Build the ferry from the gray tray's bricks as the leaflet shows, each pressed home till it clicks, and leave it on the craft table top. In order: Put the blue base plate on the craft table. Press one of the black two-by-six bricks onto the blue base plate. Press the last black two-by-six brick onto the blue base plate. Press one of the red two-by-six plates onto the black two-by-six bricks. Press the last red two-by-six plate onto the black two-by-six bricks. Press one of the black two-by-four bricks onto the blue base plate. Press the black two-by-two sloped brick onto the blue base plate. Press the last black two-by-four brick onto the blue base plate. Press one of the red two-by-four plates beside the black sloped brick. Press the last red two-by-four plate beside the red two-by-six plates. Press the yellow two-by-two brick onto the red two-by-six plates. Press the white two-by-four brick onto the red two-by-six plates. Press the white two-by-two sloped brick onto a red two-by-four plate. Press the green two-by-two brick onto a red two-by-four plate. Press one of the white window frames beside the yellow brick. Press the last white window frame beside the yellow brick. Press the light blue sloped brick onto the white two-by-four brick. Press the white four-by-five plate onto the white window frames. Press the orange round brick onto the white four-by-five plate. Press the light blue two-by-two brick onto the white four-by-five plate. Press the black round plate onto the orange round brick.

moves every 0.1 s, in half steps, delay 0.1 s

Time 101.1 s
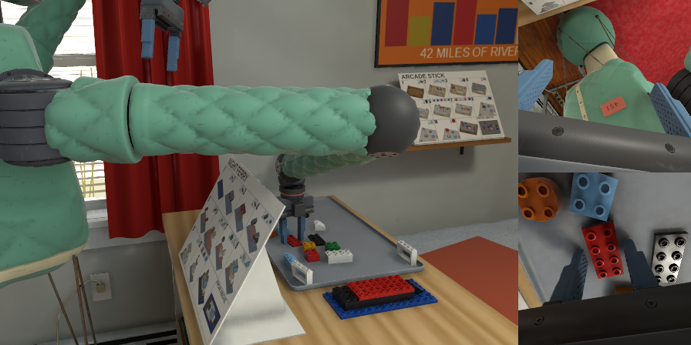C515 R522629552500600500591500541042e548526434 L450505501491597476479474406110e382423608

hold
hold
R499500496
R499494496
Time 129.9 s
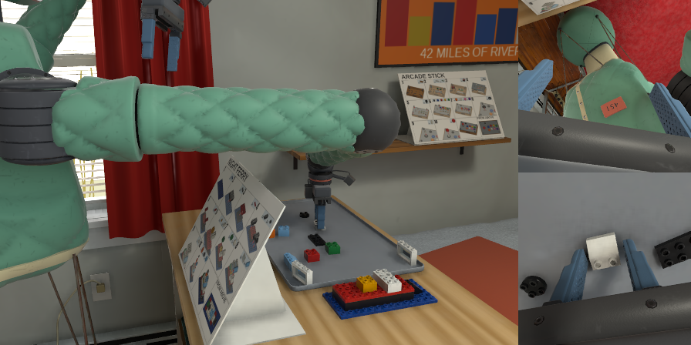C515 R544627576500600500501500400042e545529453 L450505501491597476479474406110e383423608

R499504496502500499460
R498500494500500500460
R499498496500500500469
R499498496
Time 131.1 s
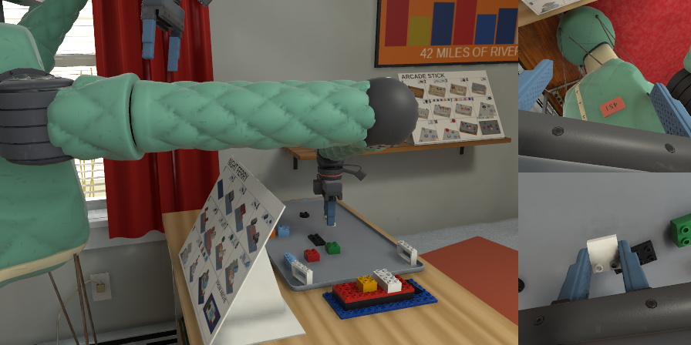C515 R551617556501600501506500400031e548522430 L450505501491597475479474406110e383423608

R538482382498490501500e499498436 Le499528542
R537486385498492501500e496500436
R538490387500492500500e493502435 Le499530539
R536492388500490500500e489504433
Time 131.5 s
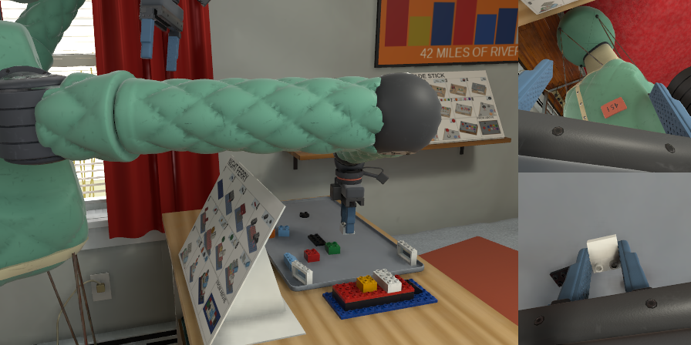C515 R559613531500600500513500401031e546520407 L450505501491597476479474406110e383422609

R539492384498490501500e487502432
R538492382498492501500e484500436
R539494381500492500500
R538500379500492500500
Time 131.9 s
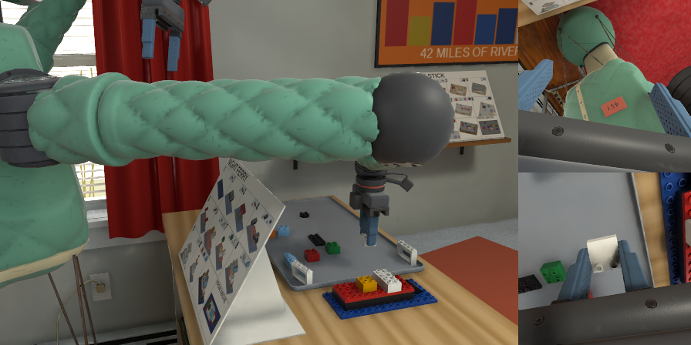C515 R567611507500600500519500402031e540520384 L450505501491597476479474406110e382424609

R538500382500490500500
R535504389500490500500e480506451
R529510409e488502474
R520514439498496501500
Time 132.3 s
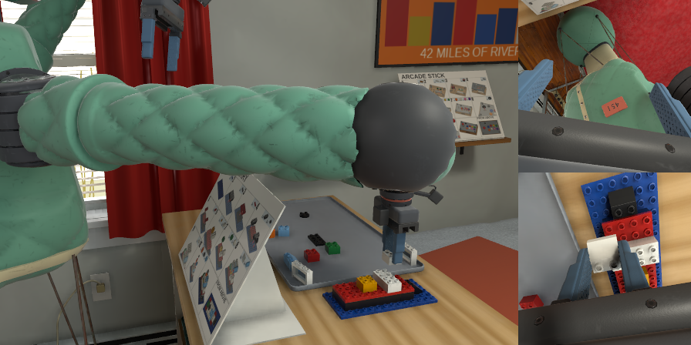C515 R575612484500600501525501403031e532520366 L450505501491597476479474406110e382423609

R509512470
hold
hold
hold
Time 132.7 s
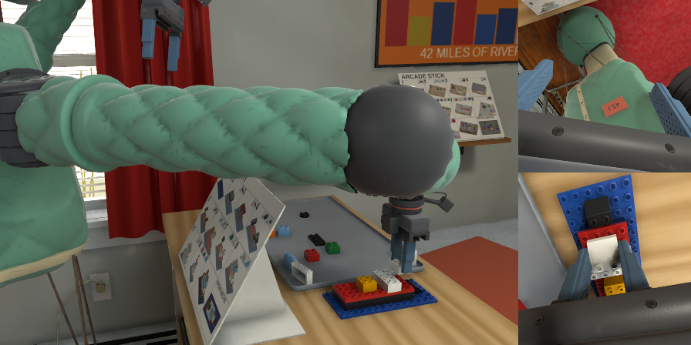C515 R576613481499600500526500404031e531521364 L450505501491597475479474406110e382424610

R501506497
R502514499
R502522499
R501528497
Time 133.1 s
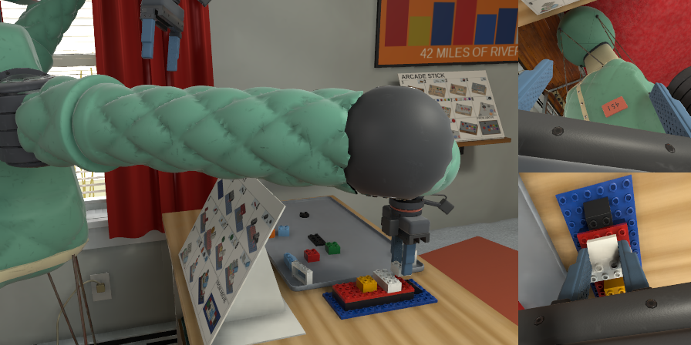C515 R576615481499600500526500404031e532522365 L450505501491597476479474406110e382424609

R499524496501500497500
R498514497
R498508497
R498508497
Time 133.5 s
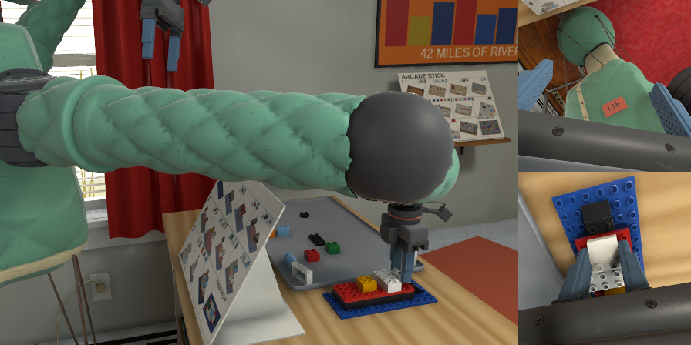C515 R576619481500600500526500404031e532523365 L450505501491597476479474406110e382424609

R501510497
R501514497
R501516497
R499518496
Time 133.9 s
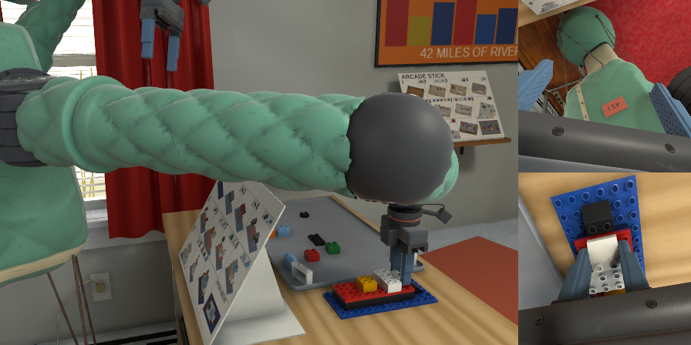C515 R576620481500600500526500404031e532524365 L450505501491597476479474406110e382424609

R499516496
hold
R499508496
R499500496
hold
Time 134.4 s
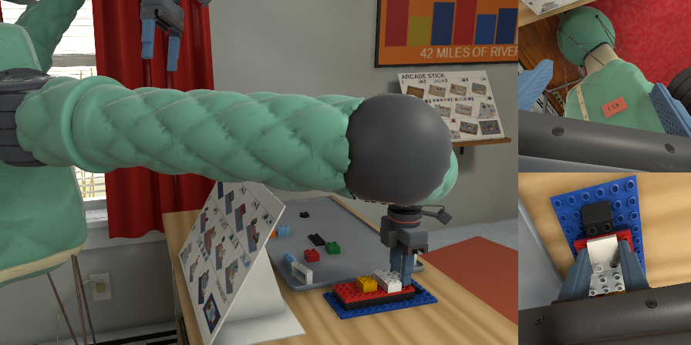C515 R576620481500600500526500404031e532524365 L450505501491597476479474406110e383424609

hold
hold
hold
R499500498
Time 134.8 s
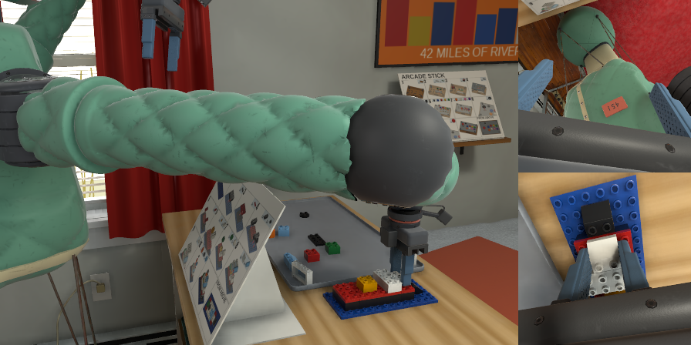C515 R576620481501600500526500404031e532524365 L450505501491597476479474406110e382424609

hold
R501500497501500502510
R501500497501500502509
hold
hold
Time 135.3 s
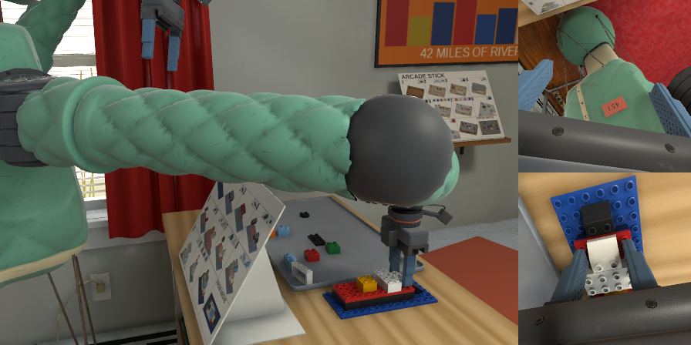C515 R576620481500600500526500404041e532524365 L450505501491597476479474406110e382424609

R499500496
R499494496
R498484497
R499474498
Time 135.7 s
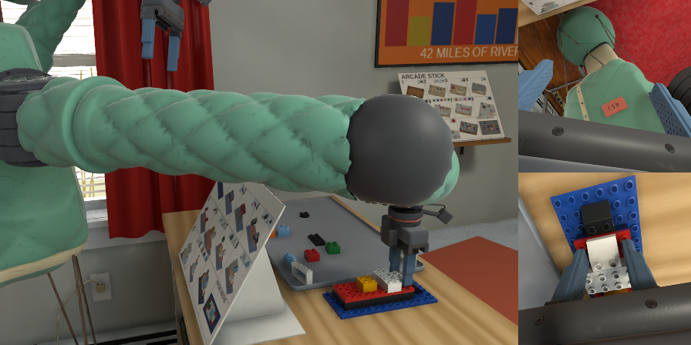C515 R576619481500600500526500404040e532523365 L450505501491597476479474406110e382424609

R496470505500500500503
R489474519e525488548
R476482544500502500500e533486569
R459488577500504500500
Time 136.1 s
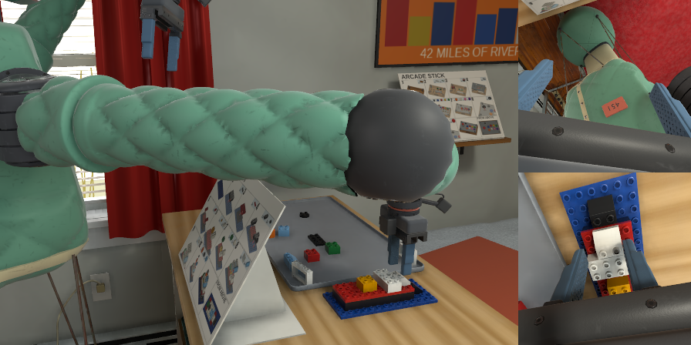C515 R574613484500600500526500403043e533520367 L450505501491597476479474406110e382423609

R448496596500506500500
R446500604500506500500
R445508603500506500500e545500628
R444512601500504500500e542502633
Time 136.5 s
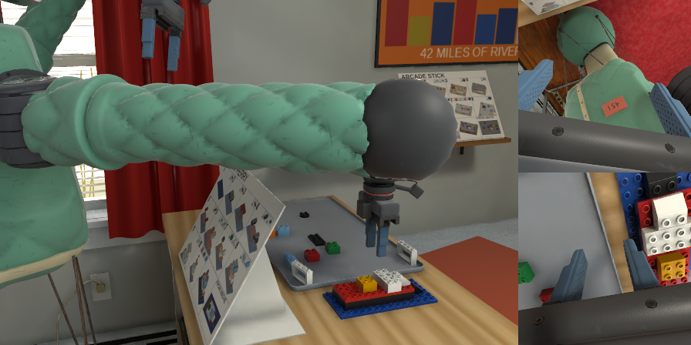C515 R564612505500600500522500402043e541520385 L450505501491597476479474406110e382424609

R445514603500504500500e537508636
R445520603500506500500e532516640 Le503524529
R450526592e525520629
R462532570502504499500e517522611
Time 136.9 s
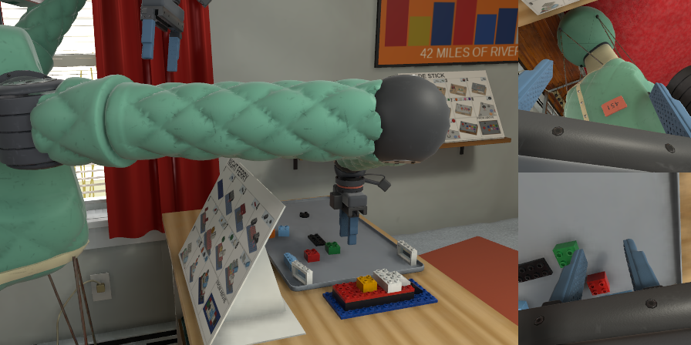C515 R552615528500600499518499402043e546521406 L450505501491597476479474406110e382423609

R474536541e511524586
R489520517
hold
hold
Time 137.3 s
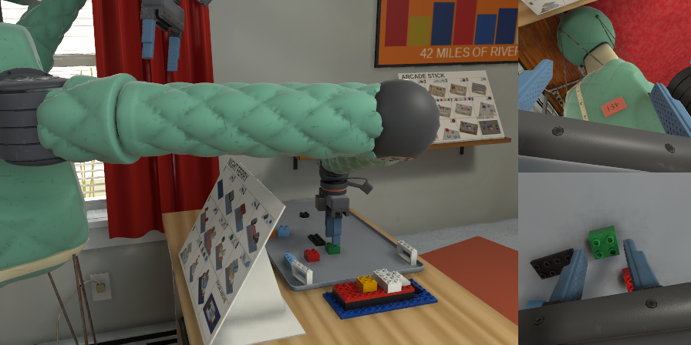C515 R548621536500600500517499401043e547523413 L450505501491597476479474406110e383423609

hold
R501516497
R501530497
R499532496
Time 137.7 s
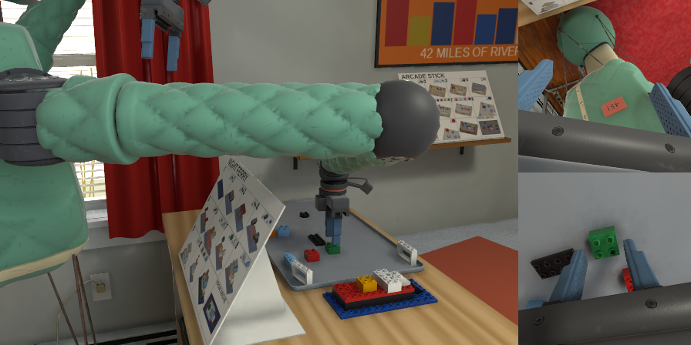C515 R548622536500600500517500401043e547525413 L450505501491597476479474406110e382423609

R499522496
R499514498
R499510498500500500460
R499504498500500500460
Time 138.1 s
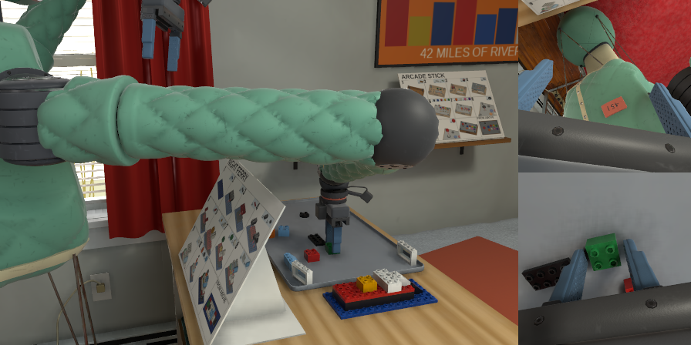C515 R548627536500600500517500401043e547526414 L450505501491597476479474406110e382423609

R499502496500500500460
R499502496500500500490
R501500497500500500490
R499490498500500500490
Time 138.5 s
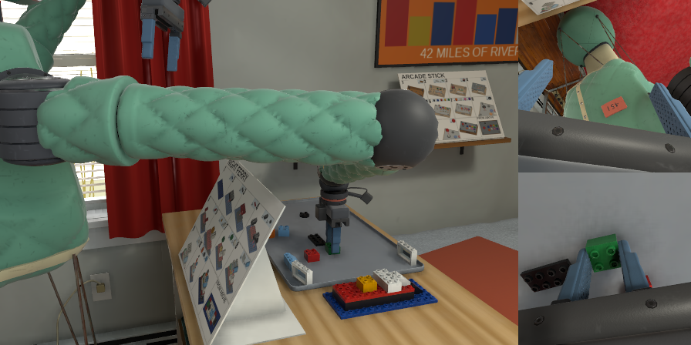C515 R548627536500600500517499401031e547526414 L450505501491597476479474406110e382423609

R498476494
R498464475500498500500
R499458451
R497460416501496502500
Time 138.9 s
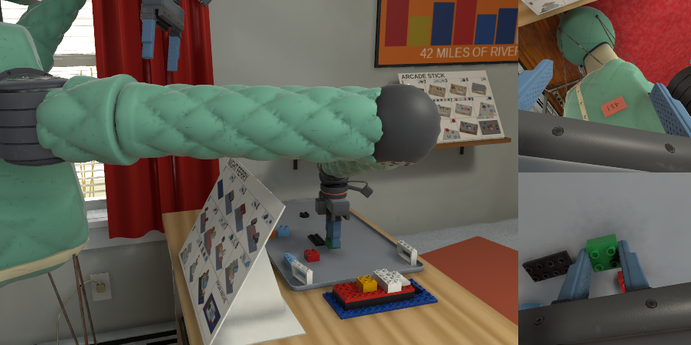C515 R548620531500600500518500402031e546523408 L450505501491597475479474406110e383423609

R494466389501496502500e485486426 Le499528534
R496474373500496500500e480484415
R495478372500494500500 Le500528533
R494484375498494501500
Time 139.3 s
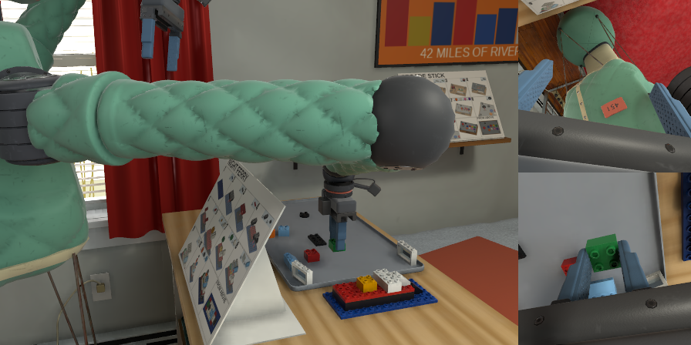C515 R546613507500600501521501402031e540520382 L450505501491597476479474406110e383422609

R494490375498494501500
R496492373e461498418
R494500375498496501500
R496506402500496500500
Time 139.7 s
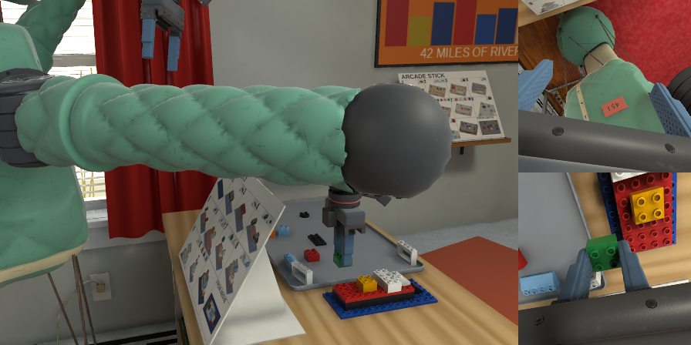C515 R545611481500600500525500403031e527521357 L450505501491597475479474406110e382424609

R498514435
R498528468498498501500
R500536488
R501526497
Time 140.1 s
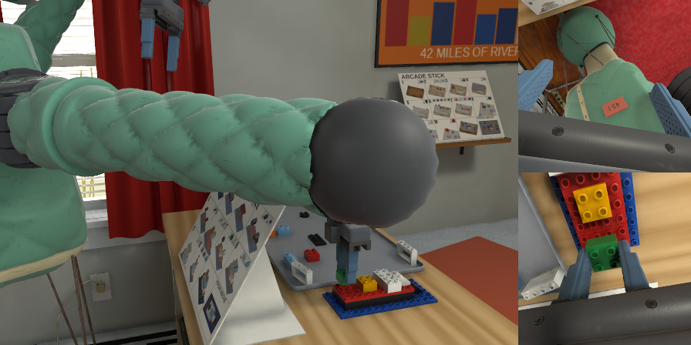C515 R545616472499600500527500404031e523523350 L450505501491597476479474406110e382424610

hold
R498502497
hold
hold
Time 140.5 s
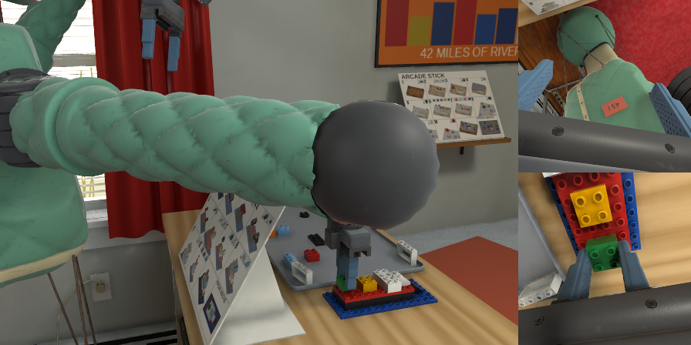C515 R545617472500600500526500404031e523524350 L450505501491597476479474406110e382424609

hold
hold
R502502499
hold
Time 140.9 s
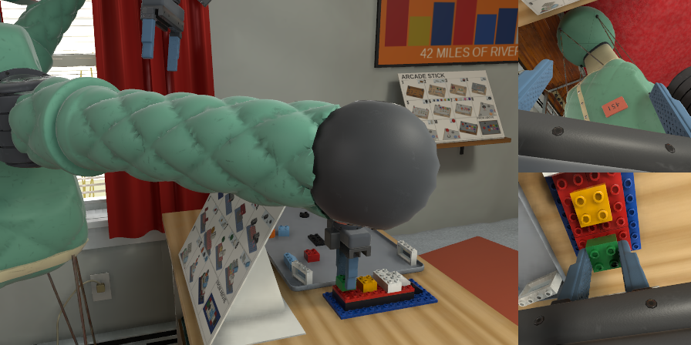C515 R545617473500600500526500404031e523524351 L450505501491597476479474406110e382424609

hold
R498502497
hold
hold
R501506497
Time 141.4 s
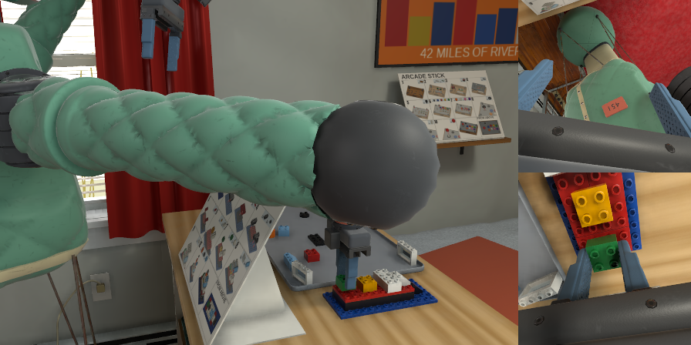C515 R545617473500600500526500404031e523524351 L450505501491597476479474406110e382424609

R501508497
R501508497
R501508497
R498510497
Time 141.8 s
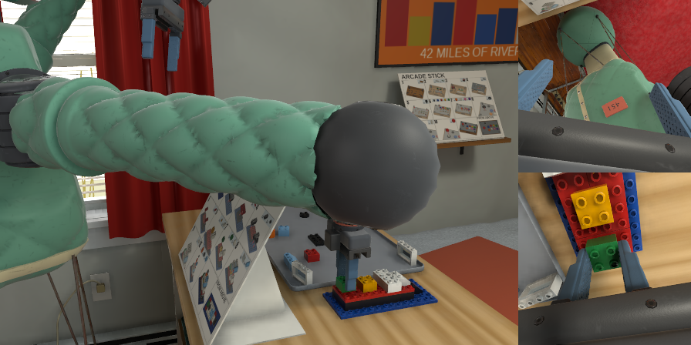C515 R545618473499600500526500404031e523524351 L450505501491597476479474406110e382424609

R498510497
R499512496502500499500
R499518496
R499522496
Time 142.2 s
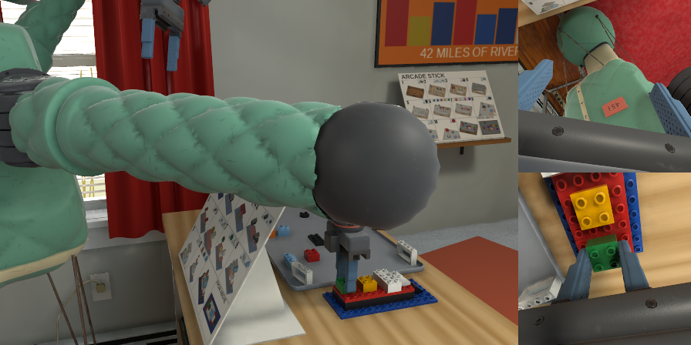C515 R545619473500600500526500404031e524524351 L450505501491597476479474406110e382424609

R499524496
R499524496
R499520496
R499514496
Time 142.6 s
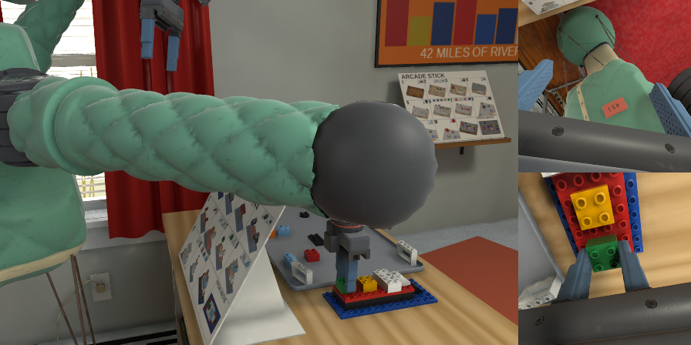C515 R545619473500600499527499404031e524524351 L450505501491597476479474406110e383424609

R499510496e524496532
hold
hold
hold
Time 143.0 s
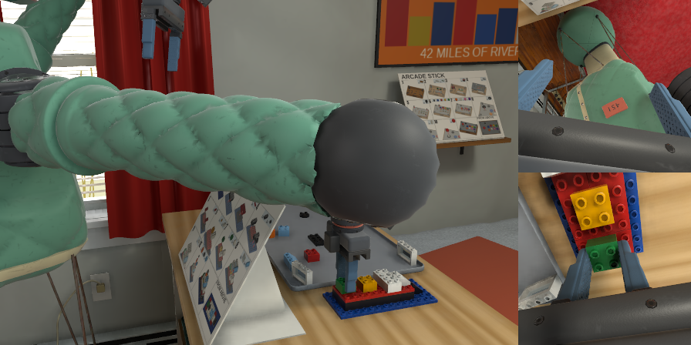C515 R545619473500600500526500404031e524524351 L450505501491597476479474406110e383424609

R499506496
R499504496
R499504496500500500500
R498504494
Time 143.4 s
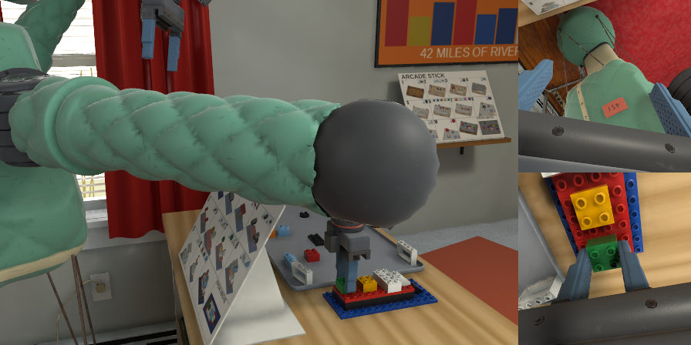C515 R545619473500600500526500404031e524524351 L450505501491597476479474406110e382424609

hold
R499504496
R499508496
R499514496
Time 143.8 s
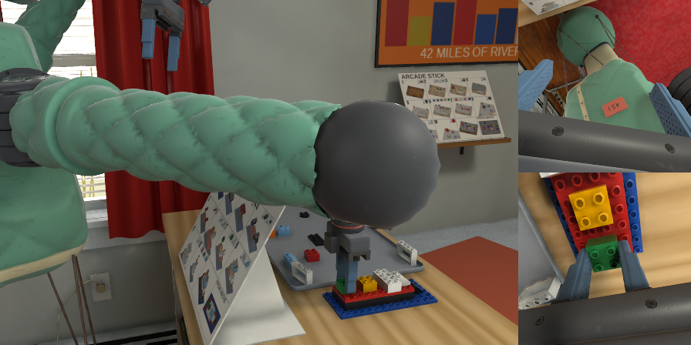C515 R545619472500600500526500404031e523524351 L450505501491597476479474406110e382423609

R499518496
R499520496
hold
hold
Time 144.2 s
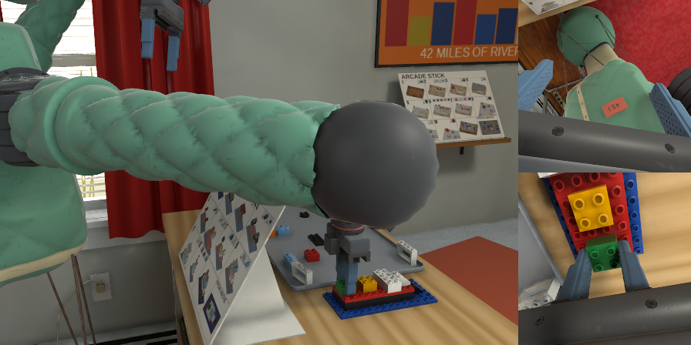C515 R545620472500600500526500404031e524524351 L450505501491597476479474406110e383423609

R499510496
R499504496
R499502496
hold
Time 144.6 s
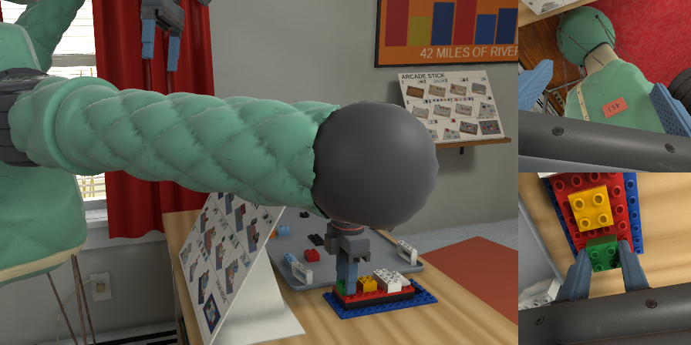C515 R545620472500600500526500404031e523524351 L450505501491597476479474406110e383424609

hold
R498502497500500500510
R498502497500500500509
R501502497
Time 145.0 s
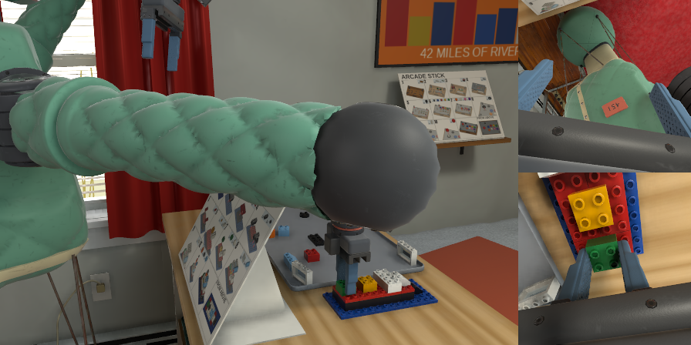C515 R545620472500600500526500404040e523524351 L450505501491597476479474406110e382423609

hold
hold
R499496496
R499488496
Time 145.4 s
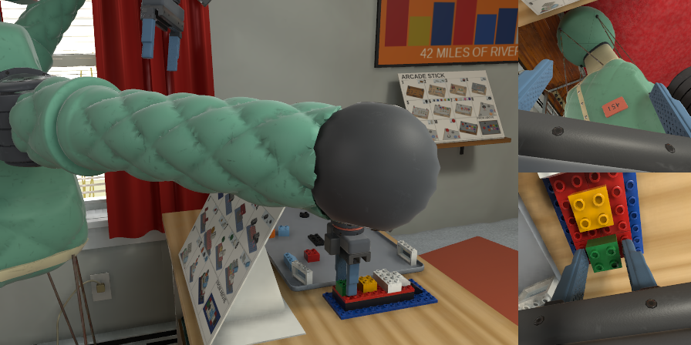C515 R545620472500600500526500404040e523524351 L450505501491597476479474406110e382423609

R499476498
R497472499500500500534
R488474510500496500500
R476480525500492500500
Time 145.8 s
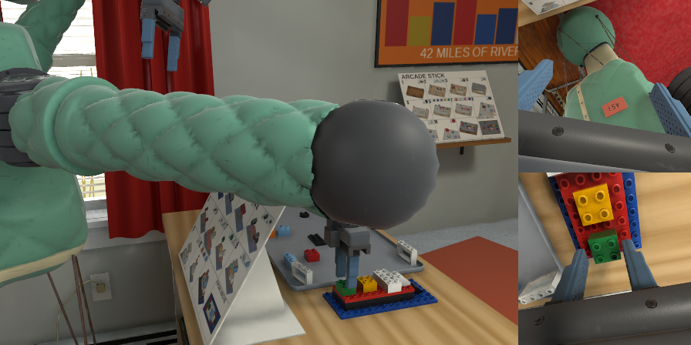C515 R544615473500600500527500404040e523523350 L450505501491597476479474406110e382423609

R456488550500486500500e550488580
R438498569500480500500e561484601
R430504579500478500500
R432510575500478500500
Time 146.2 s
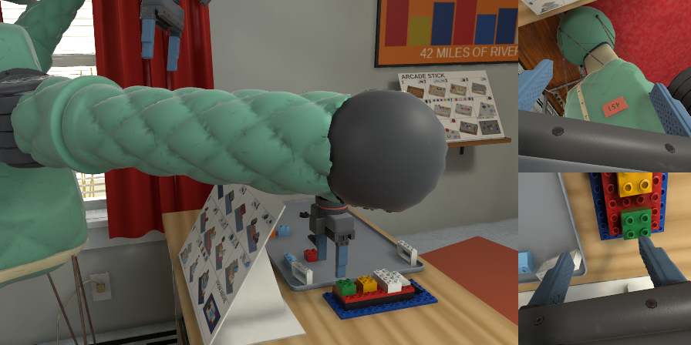C515 R534612485500600500538500407074e531521363 L450505501491597476479474406110e382423609

R446520557500484500500
R464524536501490502500
R481518515501494502500
R494508502
